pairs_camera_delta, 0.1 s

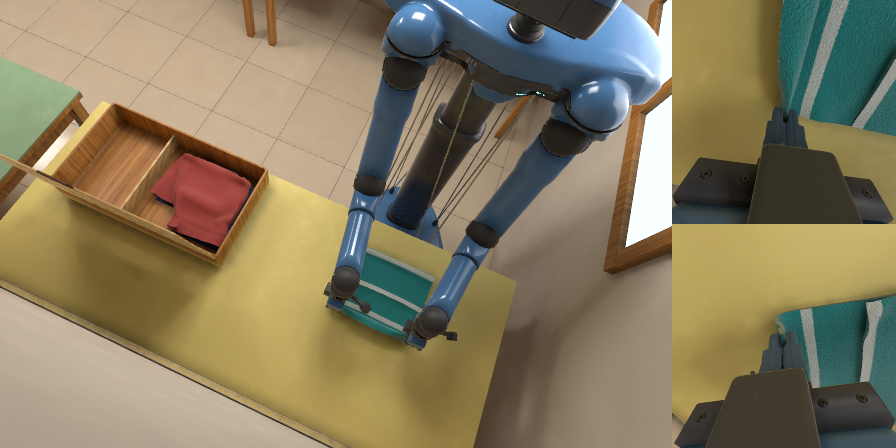R -1 254 1352, -12 45 89, 40 -79 46, 6. L 234 360 1331, -12 45 89, 40 -80 46, 5. Base. Camera 1403, 9 -38 -92

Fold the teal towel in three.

R: position x=+6 y=-16 z=-5 rotation rx=-1.7 ry=-0.4 rz=+0.0 grip=+1 | L: position x=+6 y=-16 z=-5 rotation rx=-1.7 ry=-0.4 rz=+0.0 grip=-5 | base forward=+0 left=+0 turn_left=+0.0
